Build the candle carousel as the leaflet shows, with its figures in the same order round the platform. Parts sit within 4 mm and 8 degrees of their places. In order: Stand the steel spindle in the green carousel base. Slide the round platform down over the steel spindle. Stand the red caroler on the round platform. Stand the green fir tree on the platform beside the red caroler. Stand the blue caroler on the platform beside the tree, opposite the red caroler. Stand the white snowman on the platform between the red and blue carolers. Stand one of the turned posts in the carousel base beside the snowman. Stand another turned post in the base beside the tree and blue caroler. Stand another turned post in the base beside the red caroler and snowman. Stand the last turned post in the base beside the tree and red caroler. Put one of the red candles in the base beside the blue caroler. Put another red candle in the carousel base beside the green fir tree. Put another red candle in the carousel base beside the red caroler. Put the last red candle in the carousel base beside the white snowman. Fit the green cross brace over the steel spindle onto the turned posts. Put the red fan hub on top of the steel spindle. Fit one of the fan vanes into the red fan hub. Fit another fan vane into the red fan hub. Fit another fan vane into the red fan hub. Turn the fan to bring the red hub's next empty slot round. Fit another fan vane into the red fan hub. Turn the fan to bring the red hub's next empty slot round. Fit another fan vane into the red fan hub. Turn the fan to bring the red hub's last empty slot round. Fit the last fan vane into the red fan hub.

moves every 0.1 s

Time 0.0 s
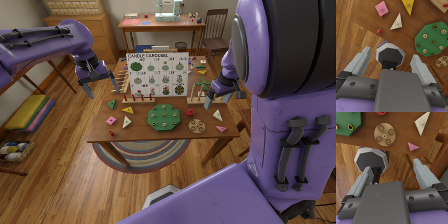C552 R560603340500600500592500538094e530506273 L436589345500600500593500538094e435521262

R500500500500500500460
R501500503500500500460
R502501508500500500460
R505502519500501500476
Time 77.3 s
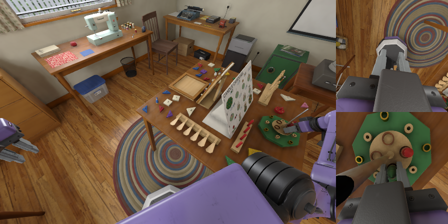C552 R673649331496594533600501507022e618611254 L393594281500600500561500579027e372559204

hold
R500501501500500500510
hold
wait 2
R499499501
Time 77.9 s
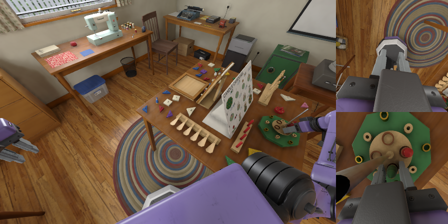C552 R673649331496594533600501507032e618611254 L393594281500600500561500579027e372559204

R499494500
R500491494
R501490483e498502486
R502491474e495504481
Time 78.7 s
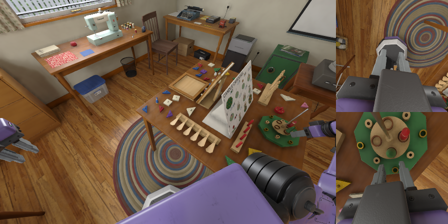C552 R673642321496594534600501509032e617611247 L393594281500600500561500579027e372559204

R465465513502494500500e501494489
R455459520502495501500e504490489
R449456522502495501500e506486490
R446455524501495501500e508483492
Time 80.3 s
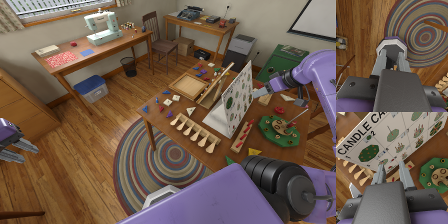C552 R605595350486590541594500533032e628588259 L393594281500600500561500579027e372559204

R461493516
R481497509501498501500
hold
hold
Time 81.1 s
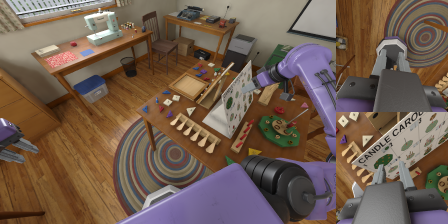C552 R595593354483589541593501536032e629585265 L393594281500600500561500579027e372559204

hold
R500501502
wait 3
R479500510501498500500
R457498519501496500500
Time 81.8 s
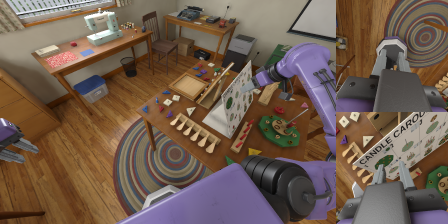C552 R593592355483589542593501537032e628585266 L393594281500600500561500579027e372559204

R439497527502495501500
R431498530502494501500
R429501530502494501500
R429503530502494501500
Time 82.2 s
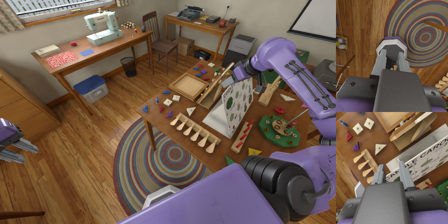C552 R572591364480589542591500542032e627578278 L393594281500600500561500579027e372559204

R429507529503494502500
R429510530503493502500
R430514530503493502500
R431517530503493502500
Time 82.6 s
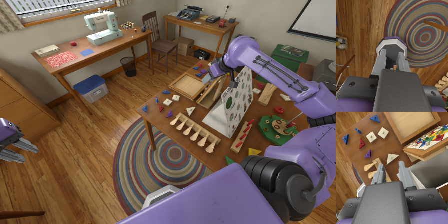C552 R551594373476587543587500549032e622569293 L393594281500600500561500579027e372559204

R432522529503493502500
R433526528503493502500
R434530528503494502500
R435534527503494502500
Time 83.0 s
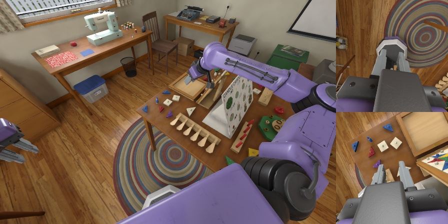C552 R533600381472586543584500554032e612563307 L393594281500600500561500579027e372559204

R437538526503494502500e465498533
R439541525503493502500
R441544525503493502500
R442546525503494502500
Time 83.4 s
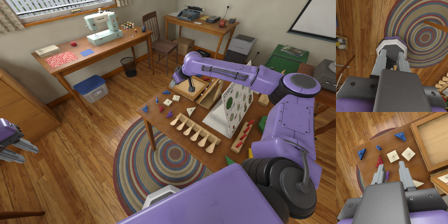C552 R514612389468584543580500560032e599562319 L393594281500600500561500579027e372559204

R443548524502495502500
R444548524502495502500
R446550523502495502500e454517520
R449551522502495502500e456522516
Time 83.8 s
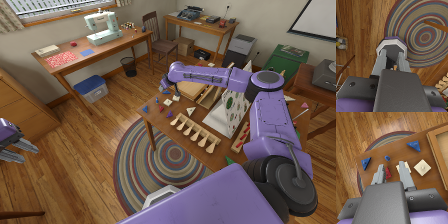C552 R494628397464583542576501564032e582566327 L393594281500600500561500579027e372559204

R457549519503494502500e462523513
R465545516503494502507e470522507
R477536511e481519504
R486527507502496501500e493513500
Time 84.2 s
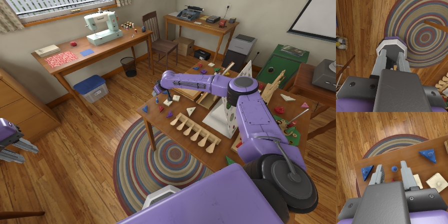C552 R484641401460582542573500569039e570574331 L393594281500600500561500579027e372559204

R494517505e499506500
hold
hold
hold
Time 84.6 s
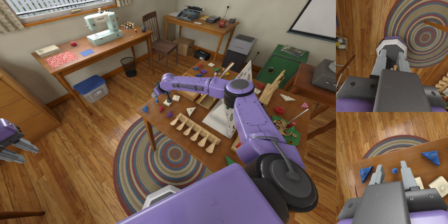C552 R483644401459581542571500570039e568576331 L393594281500600500561500579027e372559204

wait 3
R500506502
R501512502
R502523501
R502532502
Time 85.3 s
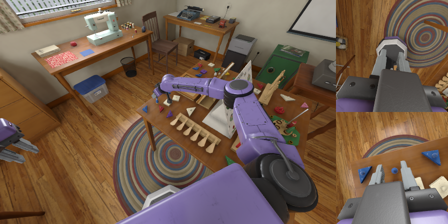C552 R483646401459581542571500570039e568577331 L393594281500600500561500579027e372559204

R501537502
R500537502
R500530502e501512498
R500523502
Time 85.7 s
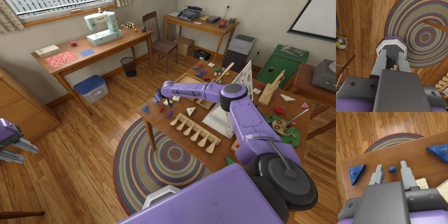C552 R483657401459581542571500570039e565582331 L393594281500600500561500579027e372559204

R500514502
hold
hold
hold
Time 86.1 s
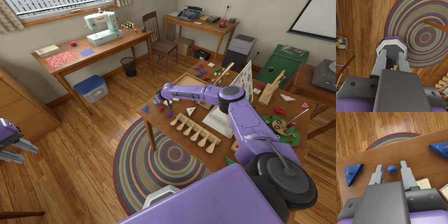C552 R483660401459581542571500570039e565584331 L393594281500600500561500579027e372559204

hold
R499502502500500500470
hold
hold
hold
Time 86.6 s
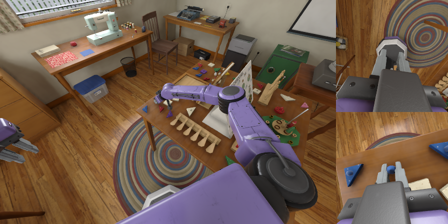C552 R483660401459581542571500570018e565584331 L393594281500600500561500579027e372559204

hold
R500502503
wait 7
R499503503
hold
hold
hold
R500495502500501500500
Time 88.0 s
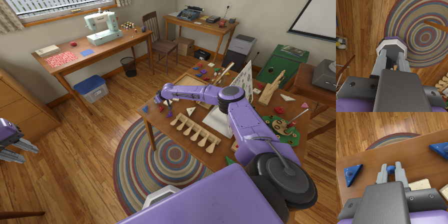C552 R483660401459581542571500570018e564584331 L393594281500600500561500579027e372559204

R501487502500503500500
R504471502499507500500
R509457500499512500500
R517445498499516500500e530464498
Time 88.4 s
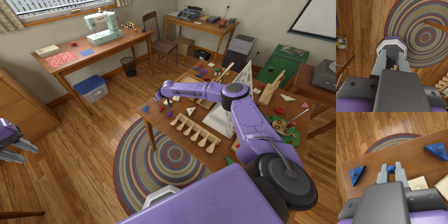C552 R484653401461581544576500566018e567579331 L393594281500600500561500579027e372559204

R526439495500518500500e538464494
R535438492500518500500
R542439490500517500500
R548442488499517500500
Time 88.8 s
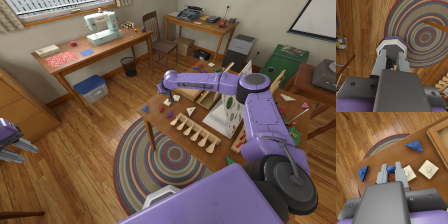C552 R492635399469581550585500552018e578568329 L393594281500600500561500579027e372559204

R551446486499516499500
R554449484499516499500e550480475
R556451483499517499500e550486472
R558454483499517500500
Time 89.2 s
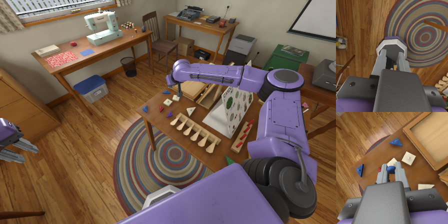C552 R508618394478581555593500537018e592561322 L393594281500600500561500579027e372559204

R561457482499518500500
R563460481499518500500
R565463480499518499500
R567468480499519499500
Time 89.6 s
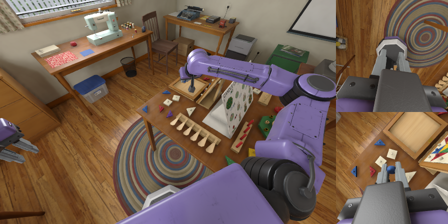C552 R527604388488581558598501518018e605560313 L393594281500600500561500579027e372559204

R569472479499519499500
R571477478499519499500
R572481477499518499500
R573486476498518499500
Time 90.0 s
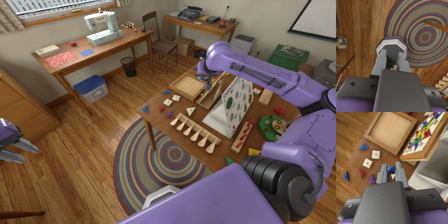C552 R552593380502581559600501496018e616564301 L393594281500600500561500579027e372559204

R574490476498518500500
R574495476499518500500
R575499476499518500500
R575503476499518499500
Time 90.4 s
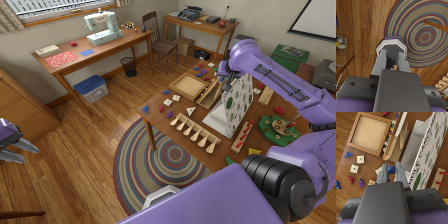C552 R572590373511581557598501480018e624574288 L393594281500600500561500579027e372559204

R575507475499519499500
R575512475499519499500e510532450
R574516475499519499500
R574521475499519499500
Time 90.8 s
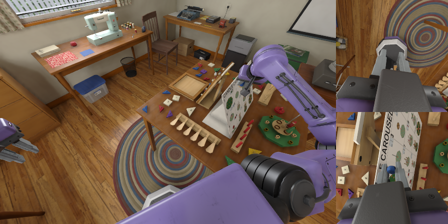C552 R595592365522581554592501461018e628583274 L393594281500600500561500579027e372559204

R573525475499519499500
R571530476499519500500
R569534476499519500500
R566539477499518500500e491529458
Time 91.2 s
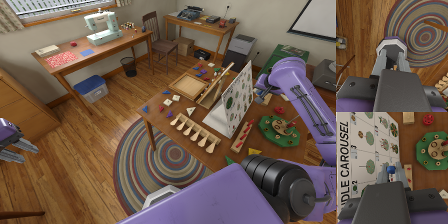C552 R620601356533582547581501442018e627591261 L393594281500600500561500579027e372559204

R563542478499518500500e489529462
R561546478499517500500
R559548479499517500500
R557551479499515499500
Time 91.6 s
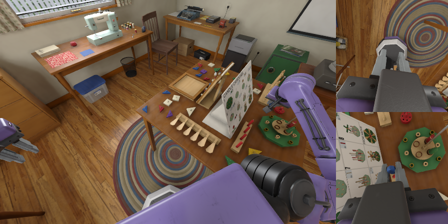C552 R639614349541582539569501427018e624599251 L393594281500600500561500579027e372559204

R555552480500514499500
R553554481500514499500
R550555482500515500500e494504479
R542552484500516500500e499495485
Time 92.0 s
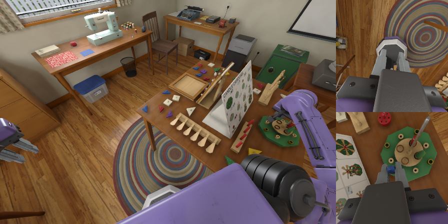C552 R656630343547582532556500417018e622602245 L393594281500600500561500579027e372559204

R533546487500516500500e504486490
R521535492500513499500e504487494
R512524496500509499500
R505514499
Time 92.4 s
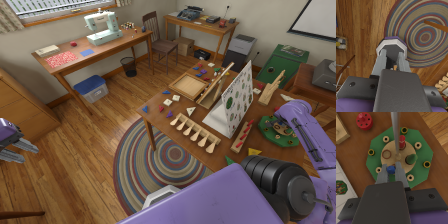C552 R664641339551582525544500410018e623598245 L393594281500600500561500579027e372559204

R502508499500503500500
hold
hold
hold
hold
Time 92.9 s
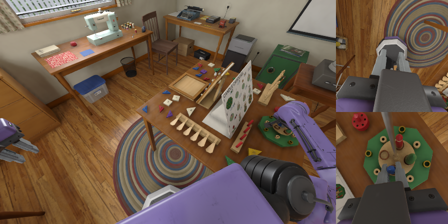C552 R665644339552582523541500409018e623598245 L393594281500600500561500579027e372559204

hold
R499501501
hold
R499500500
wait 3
R499502501
R499504501
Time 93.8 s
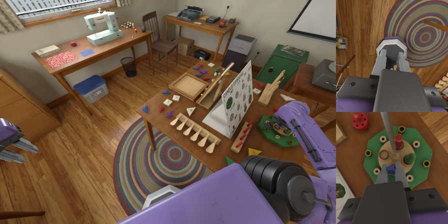C552 R665643338552582523541500409018e623598244 L393594281500600500561500579027e372559204

R499506501
R500508501501500499500
R500509501
R499509501
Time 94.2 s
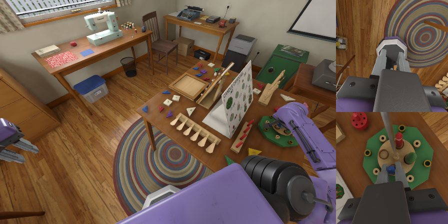C552 R665645338553582524541500409018e623599244 L393594281500600500561500579027e372559204

R499509501e501494493
R499509501e502492494
R500508501e503490494
R500506501e501494494
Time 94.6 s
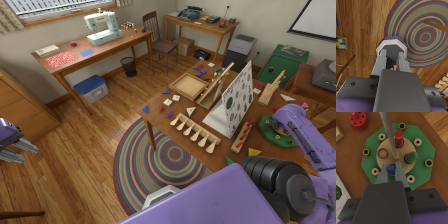C552 R665647338553581524541501409018e624596244 L393594281500600500561500579027e372559204

Re500496494
hold
R499502501
hold
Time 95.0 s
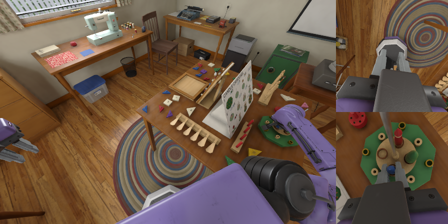C552 R665648338553581524541501409018e624595244 L393594281500600500561500579027e372559204

hold
R499501501500500500510
hold
hold
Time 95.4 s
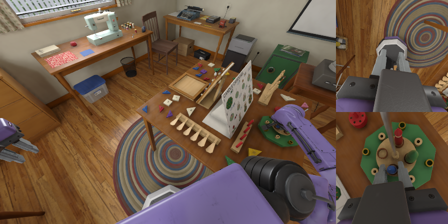C552 R665648338553581524541501409028e624595244 L393594281500600500561500579027e372559204

hold
R500499501
R500493501
R500483501500499500500
R499469502500498500500
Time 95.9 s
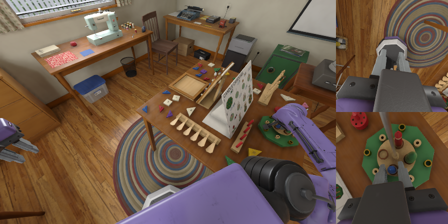C552 R665645338553581525541501409028e624595244 L393594281500600500561500579027e372559204

R499455502500497500500
R499443502500496500500e501492493
R500436502500495500500e501493494
R500432502499495500500e502492498
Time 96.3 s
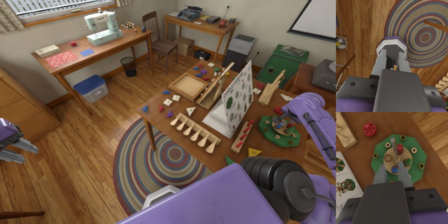C552 R665627339551581527545501411028e625592243 L393594281500600500561500579027e372559204

R502431503499495499500e503491502
R506432505499494499500e504490507
R515436510500494499500e505490513
R526442516500493500500
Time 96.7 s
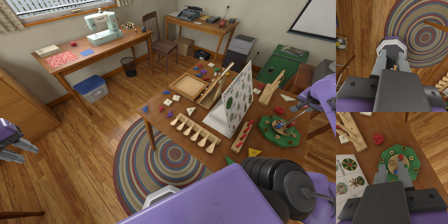C552 R668606340550581530551500414028e627589246 L393594281500600500561500579027e372559204

R538451522500493500514
R548462526500493500500
R554473529500494499500
R558482531500495499500
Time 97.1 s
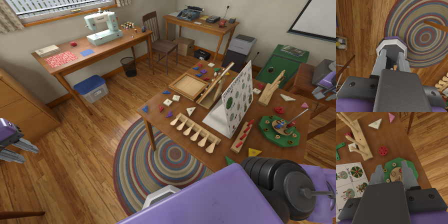C552 R680594346547582533556500417042e629584258 L393594281500600500561500579027e372559204

R556488530500496499500
R550493527500496499500
R540496521
R529498515501498498500
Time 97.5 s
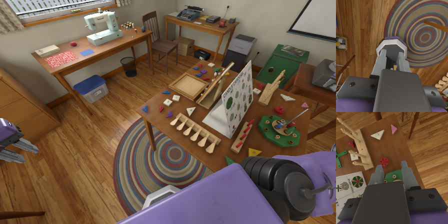C552 R697591355545582535560500420042e629578272 L393594281500600500561500579027e372559204

R518499510
hold
hold
hold
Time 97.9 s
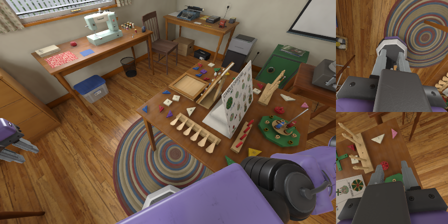C552 R701590357546581536561500421042e628576276 L393594281500600500561500579027e372559204

hold
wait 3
B500500504
B500500509
B500500510
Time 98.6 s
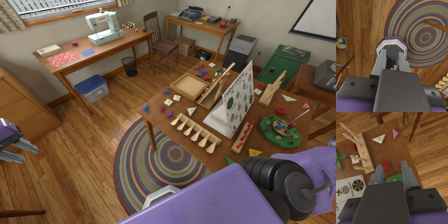C552 R701590357547581536561500421042e628576276 L393594281500600500561500579027e372559203

B498500507
R500501501 B492500508
B484500516
B476499526
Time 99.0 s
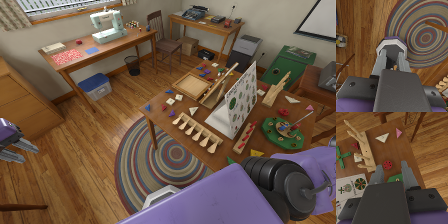C552 R701590357547581536561500421042e629576275 L393594281500600500561500579027e373559201

R500500500 L500501498 B469499535
B462498542
B455498548
R499501502500499500500 L500501500 B448497554
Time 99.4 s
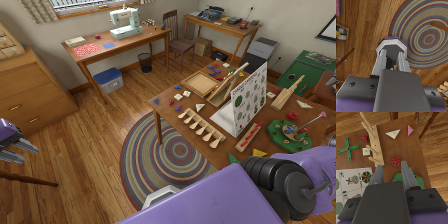C552 R701590357547581536561500421042e628576276 L393594281500600500561500579027e374559199

L500500499 B443497558
B438496564
B434496568
R499501502 B431495571
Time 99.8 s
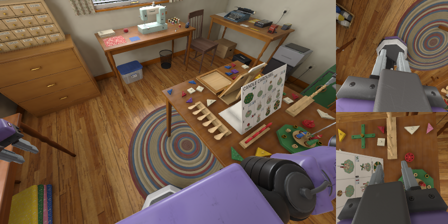C552 R701590357546581536561500421042e628576276 L393594281500600500561500579027e374559197

B429495573
B427495575
R505505501 B427495574
B427495575
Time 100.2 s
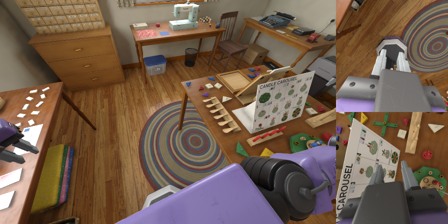C552 R704588357547580536561499421042e634575275 L396595280501600500561499579027e378558203

B428495574
L509497501 B430495571
B434495568
B438495565
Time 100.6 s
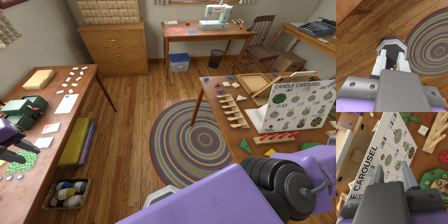C552 R704590357546581536561500421042e631575277 L397593280500600500561500579027e378558197

B443496558
R494494500 B448497551
B454497546
L499500499 B460498541
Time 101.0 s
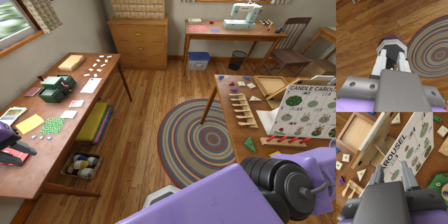C552 R702589355547581536561500421042e630576273 L394594278500600500561499579027e374559200

R503504501 B467498532
B475498524
R501503502 B483499517
R499499499 L498501502 B491499508
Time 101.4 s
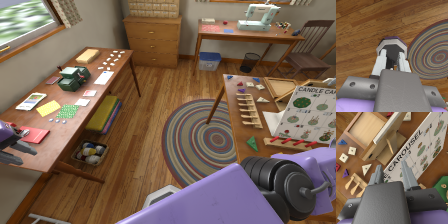C552 R701590355546581536562500421042e629576272 L394593278500600500561500579027e373559200

B496499504
B496499508
L501500502 B492499515
B487499523
